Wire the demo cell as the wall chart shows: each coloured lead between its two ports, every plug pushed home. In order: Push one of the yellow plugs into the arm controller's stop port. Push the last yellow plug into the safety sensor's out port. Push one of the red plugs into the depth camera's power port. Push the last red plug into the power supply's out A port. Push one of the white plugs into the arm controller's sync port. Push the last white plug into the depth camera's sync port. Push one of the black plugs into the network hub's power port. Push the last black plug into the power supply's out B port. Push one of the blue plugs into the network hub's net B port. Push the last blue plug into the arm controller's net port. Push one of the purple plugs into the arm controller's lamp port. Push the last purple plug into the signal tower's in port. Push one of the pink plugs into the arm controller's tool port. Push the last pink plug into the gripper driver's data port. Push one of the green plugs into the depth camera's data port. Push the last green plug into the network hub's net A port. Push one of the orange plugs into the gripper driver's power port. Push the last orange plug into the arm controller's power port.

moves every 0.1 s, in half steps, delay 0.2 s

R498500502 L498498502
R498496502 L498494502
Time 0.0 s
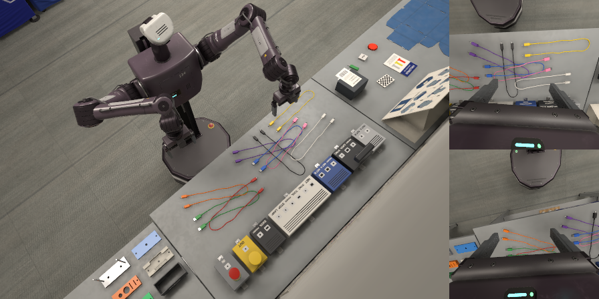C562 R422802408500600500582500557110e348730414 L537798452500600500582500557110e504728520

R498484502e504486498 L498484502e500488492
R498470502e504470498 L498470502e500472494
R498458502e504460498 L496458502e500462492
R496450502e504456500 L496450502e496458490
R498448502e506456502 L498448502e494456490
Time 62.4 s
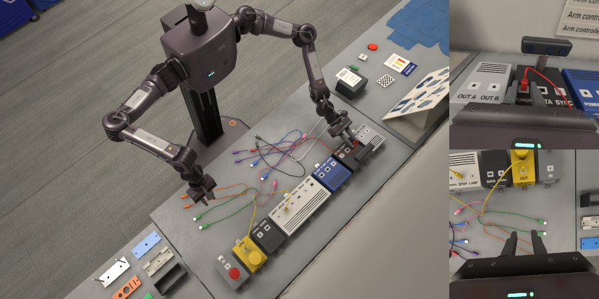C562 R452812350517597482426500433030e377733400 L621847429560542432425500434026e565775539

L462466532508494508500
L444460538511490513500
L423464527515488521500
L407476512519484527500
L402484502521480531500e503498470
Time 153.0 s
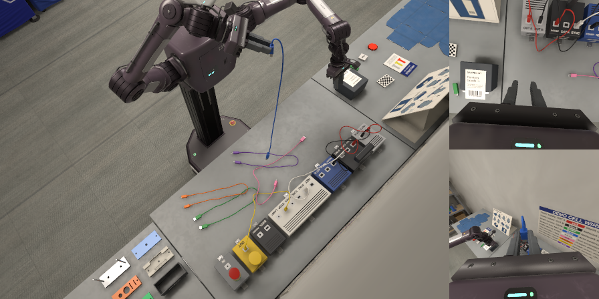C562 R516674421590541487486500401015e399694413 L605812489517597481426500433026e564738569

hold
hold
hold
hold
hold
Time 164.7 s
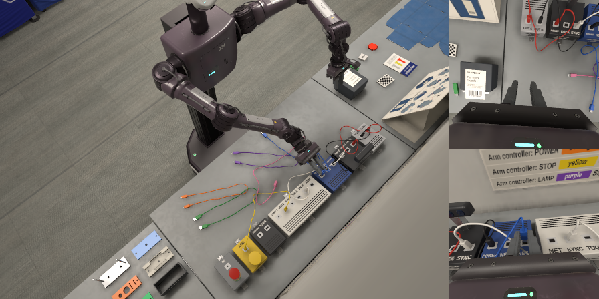C562 R578842391560543432425500434015e471766424 L605812489517597481426500433026e564738569

R496518500e497528512
R496522500e499528516
R496522500e499526516
R496522500e499524514
R496518500e500518510
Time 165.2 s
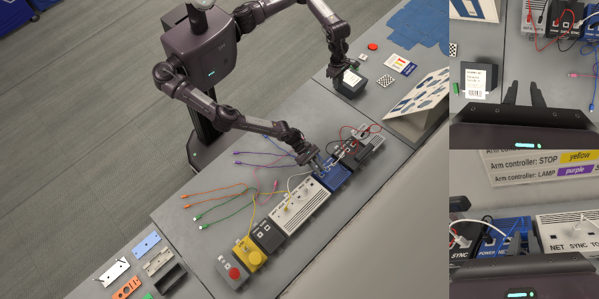C562 R578845391560542432425500434015e471770425 L604811489517597481426500433026e564738569

R496510500
R496504500
hold
hold
R496504500
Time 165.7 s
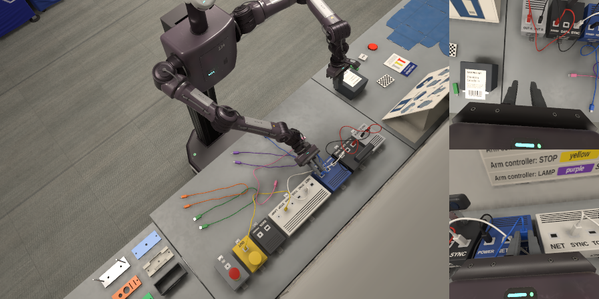C562 R578846391560542432425500434015e470772425 L605812489517597481426500433026e564738569

hold
R496504500502500502514
hold
hold
hold
R498498500
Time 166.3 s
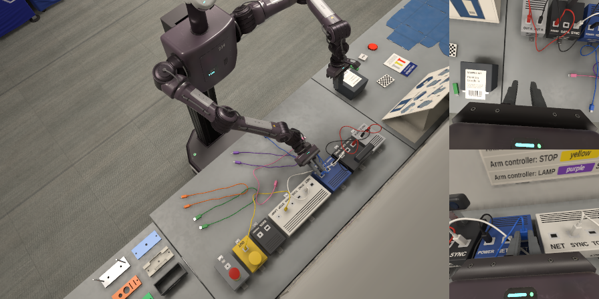C562 R578846391560542432425500434015e470772425 L605812489517597481426500433026e564738569

hold
R494494502
R488488509
R479478519504500502500
R464466534508500508500
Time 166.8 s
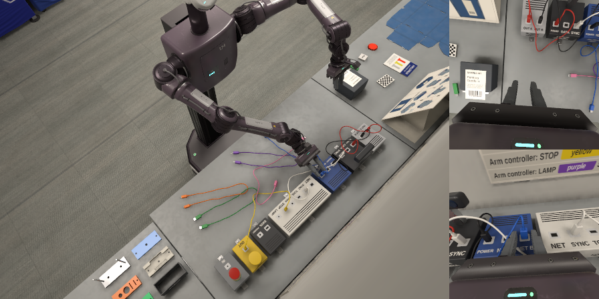C562 R578847391560543433425500434029e470772425 L605812489517597481426500433026e564738569

R452458548511500513500
R445462556519498517500
R441472557527498523500
R439482559531498529500
R439490559535498534500
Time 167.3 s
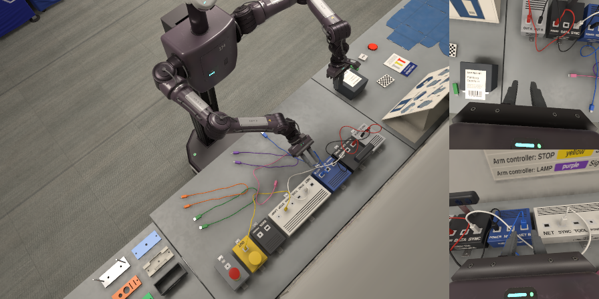C562 R568839402556555438426500433029e463766413 L605812489517597481426500433026e564738569

R439496559535500534500
R437500559535500534500
R435504563536498536500e517500517
R435506561536498536500e523478513
R437510561534498536500e526454507
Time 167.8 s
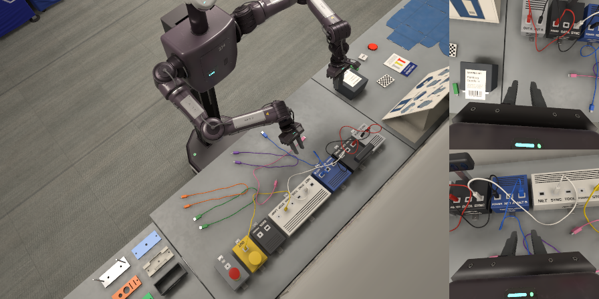C562 R552836418537584461427500431029e459771412 L605812489517597481426500433026e564738569

R435514561534498536500e528440505
R435518561534500536500e522448507
R435520561534500536500e523466515
R435524561536498536500e521482519
R435528561537498534500e519492519
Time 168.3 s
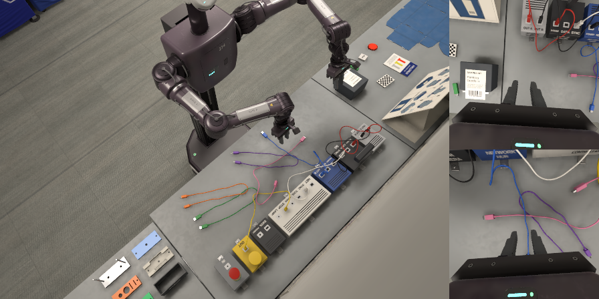C562 R536839435507599492429499430029e464760413 L605812489517597481426500433026e564738569

R439528557533500532500e521502523
R446526552529500529500e527510529
R458522540523498523500e523508529
R473514525515498515500e515506523
R485508511e507502512
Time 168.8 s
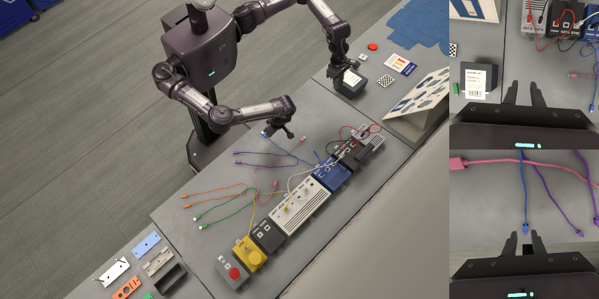C562 R520847451477595522430500429029e468758417 L605812489517597481426500433026e564738569

R492506504e508498508
hold
hold
hold
hold
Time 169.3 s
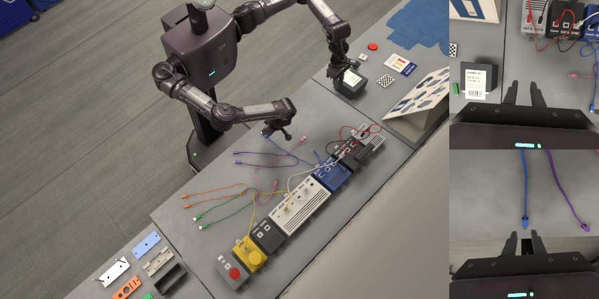C562 R517850454471591528430500428029e470758419 L605811489517597481426500433026e564738569

R494510498500508500500e500500500
R492524498500514500500e494502496
R492538498500514500500e496508500
R494542500500512500500e498512506
R496534500500508498500e502512506
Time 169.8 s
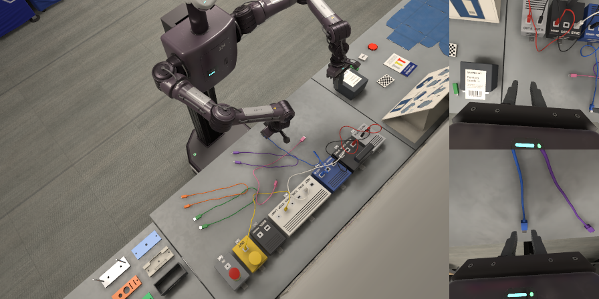C562 R516854453472591530426500433029e469759418 L605812489517597481426500433026e564738569

R496522502500502498471
R496510500
R498500500500500500500
hold
hold
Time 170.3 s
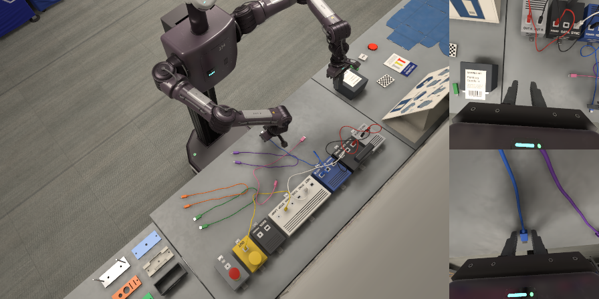C562 R516861453474591531423500437027e469761419 L605812489517597481426500433026e564738569

hold
R496496500
R496476500496500496500
R500456496490500492500e489462479
R511442476481500485500e491436480
R526436455473500477500
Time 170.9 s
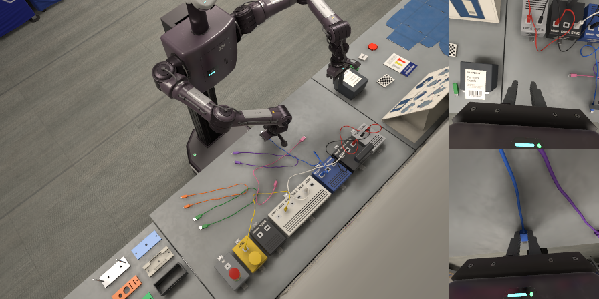C562 R516859453475592530423500437015e468760418 L605812489517597481426500433026e564738569

R543440430467498470500
R554450412461498468500
R560456407461498468500
R560460407461498466500
R558460407459498466500
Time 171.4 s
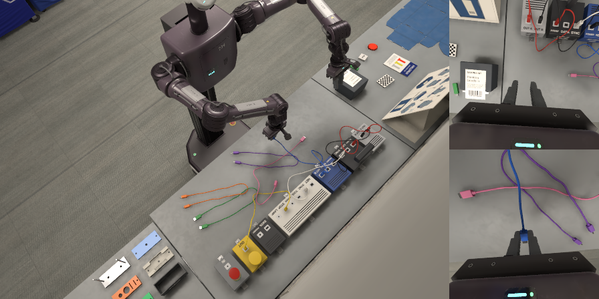C562 R526843438497600504423500436015e464743411 L604812489517597481426500433026e564738569

R556462408459498466500
R556468410462498464500
R556472408462500464500
R556474410460500464500
R556478412459498466500
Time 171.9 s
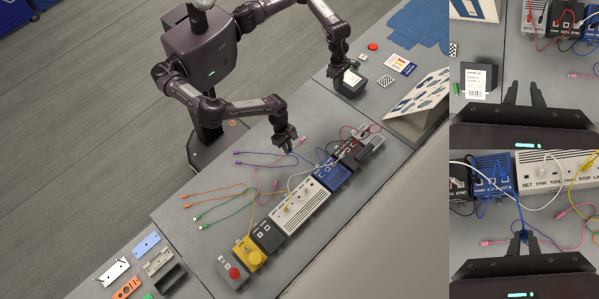C562 R542833413528591468424500434015e461736410 L605812489517597481426500433026e564738569

R552486416461498466500
R550496420463498466500
R547516432467498470500e512564505
R540532446471498475500e508584506
R526544463479498481500e509578512
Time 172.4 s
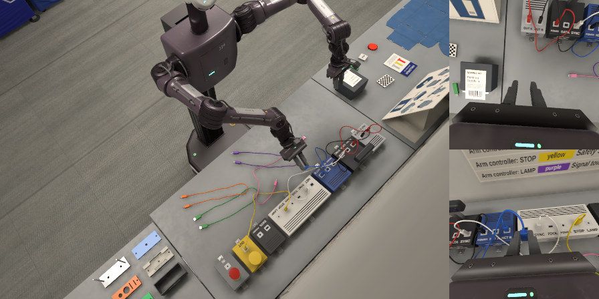C562 R558829389553560440425500434015e463739411 L605812489517597481426500433026e564738569

R513542479487498487500e507564514
R502532492e504544510
R498522502e500532506
R498512504
R496506500
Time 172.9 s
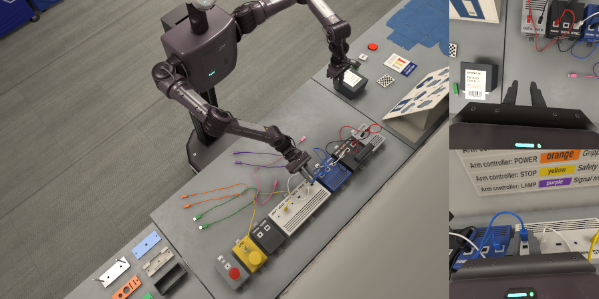C562 R565838379561541432426499433015e464756412 L605812489517597481426500433026e564738570

R496502500
hold
R496498502500500498500
hold
R496498500
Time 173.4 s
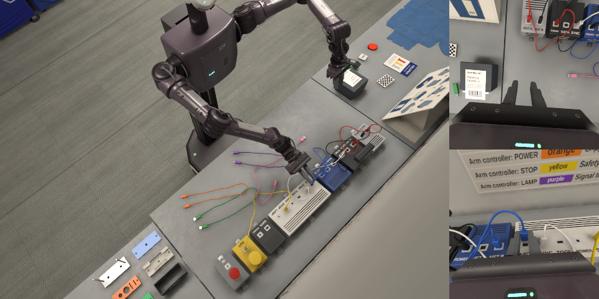C562 R565840379561541432426500433015e464758412 L605812489517597481426500433026e564738569

R498500500
R498504500
R498510500
R498514500e504524508
R498518500e502530508
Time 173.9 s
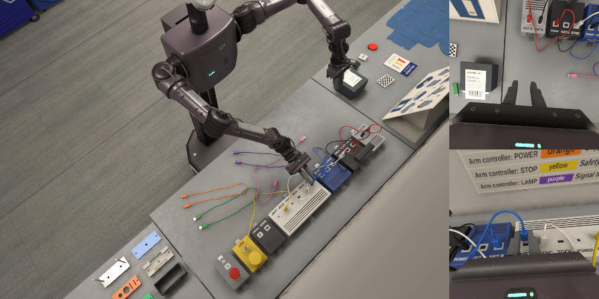C562 R566841379561541432426500433015e464759413 L605812489517597481426500433026e564738569

R496518500e498528506
R496518500e500526508
R496522500
R496524500
R498524500502500502500
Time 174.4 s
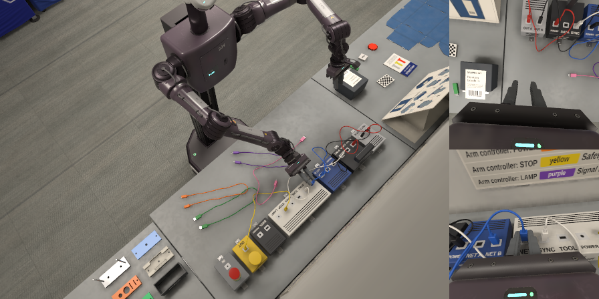C562 R566845379561540432426500433015e463764413 L604811489517597481426500433026e564738569

hold
R496512500
R496506500
R496504500
hold
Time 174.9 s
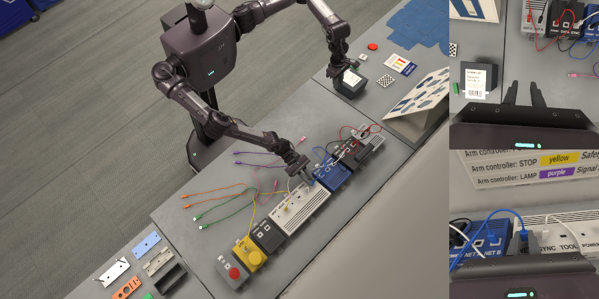C562 R566846379561540432425500433015e464766415 L604812489517597481426500433026e564738569

hold
R498504500502500502515
R498504500502500502514
hold
hold
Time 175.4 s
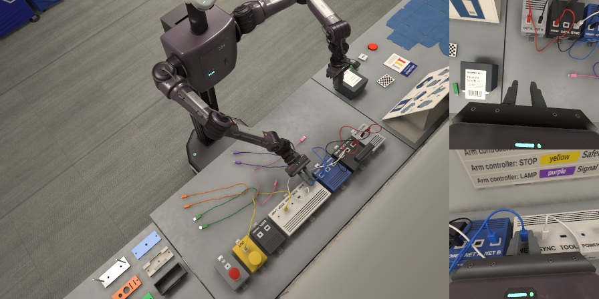C562 R566846379561541432425500434015e463765414 L604812489517597481426500433026e564738569

hold
hold
R490490508
R481482517502500502500
R469472529506498506500
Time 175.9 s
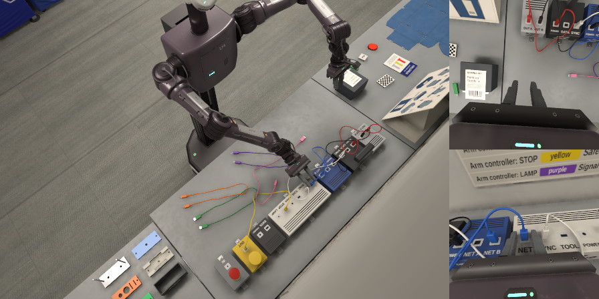C562 R566847379561541432425500433029e463765414 L605812489517597481426500433026e564738569

R450460538510494510500
R436458543515490519500
R426468539523488527500
R418478534527486531500
R414486532528484535500e445462469
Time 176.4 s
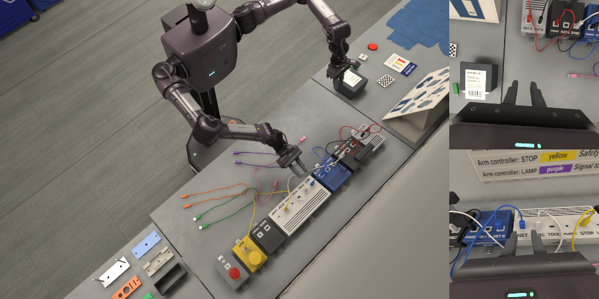C562 R554839389559555440430498429029e454755404 L605812489517597481426500433026e564738569

R415492530528484539497
R413496530528484539500
R411502530528484541497
R409506530526484541500
R410508532526484541500
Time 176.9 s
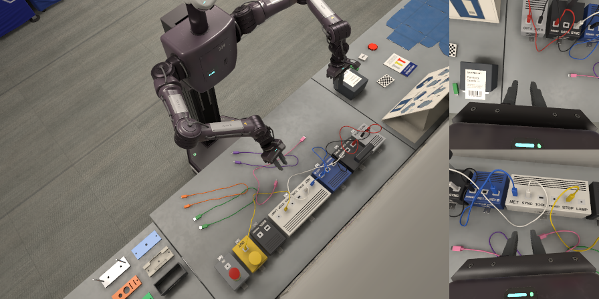C562 R531836398542584466442496419026e439745395 L605812489517597481426500433026e564738569

R410512532524484543500
R413516530524484543500
R411520530524486545500e518492507
R410524532522486545500e530490511
R410528532520484545500e539492516
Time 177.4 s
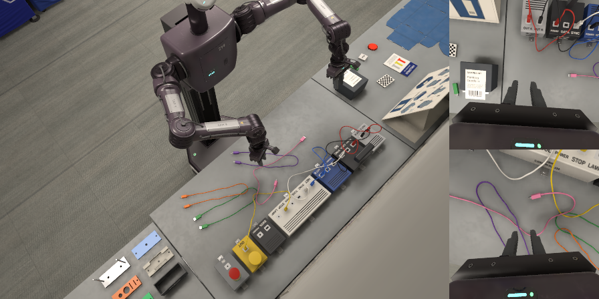C562 R507839406509599492457497410026e435742394 L605812489517597481426500433026e564738569

R413530530520484543500e549494522
R417530528518484541500e551498524
R431526523514486535500e543508520
R451518516509492524500
R472510509505496514500
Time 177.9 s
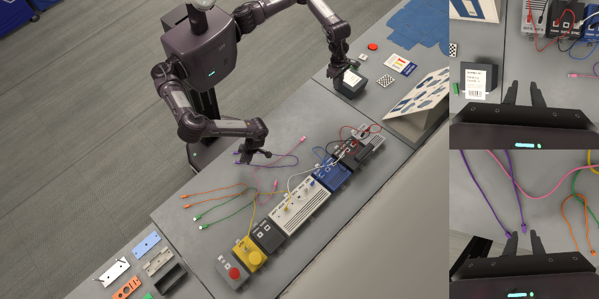C562 R485847414469595508472499404026e444740398 L605812489517597481426500433026e564738569

R488508503
hold
hold
R498500500
hold
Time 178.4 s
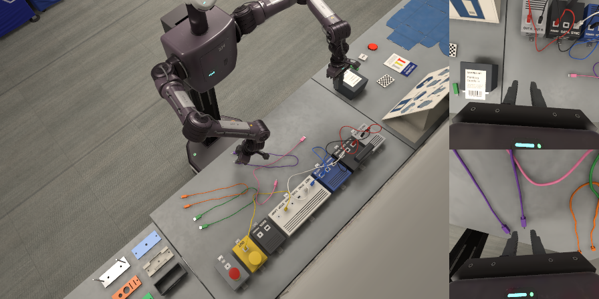C562 R480850416460591511475500403026e448742400 L605812489517597481426500433026e564738569

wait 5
R496508502
R496516502
R496526500
R496534500
R496534500498498498500
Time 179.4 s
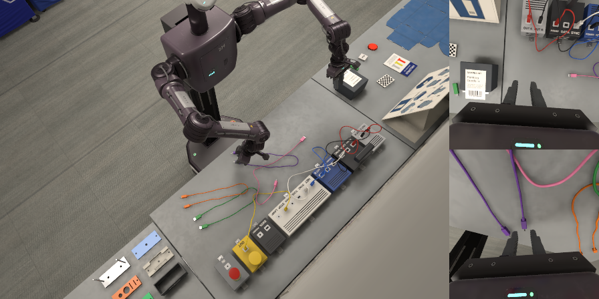C562 R480852416460591511475500403026e449743400 L605812489517597481426500433026e564738569

R498530500
R498520502
R496512502
hold
hold
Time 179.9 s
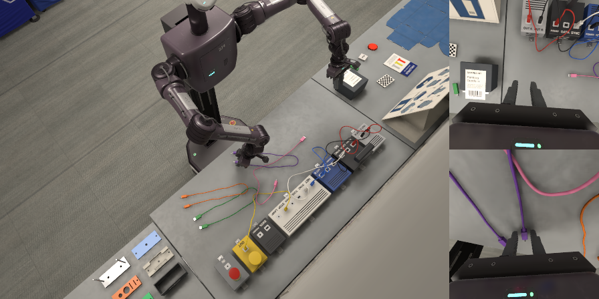C562 R480860416461591510476500403026e450749401 L605812489517597481426500433026e564738569

R498500500500500500474
hold
hold
hold
hold
hold
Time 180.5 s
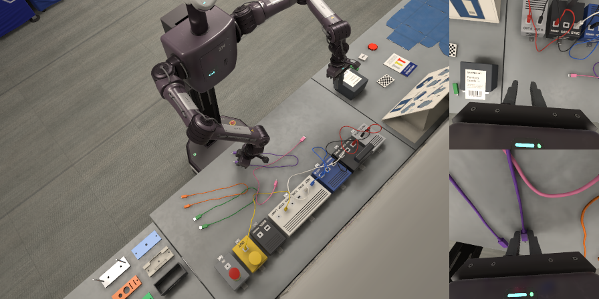C562 R480861416461591510476500403013e451749401 L605812489517597481426500433026e564738569

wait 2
R498478500500500494500
R500454502499500488500
R508424504495498478500
R520400509493498468500
R533386516492498462500e429428481
